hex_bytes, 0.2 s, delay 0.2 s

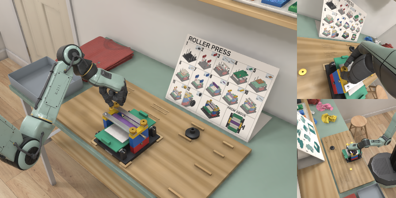R -157 810 999, 4 100 0, 100 -4 2, 8, tips 19 37 149, 21 75 150, 8 53 77, -13 51 67. Base. Camera 965, -3 62 78, 100 4 0

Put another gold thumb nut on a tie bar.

800800800800800800E397FD7D28027F982C803800800800800800800800800800
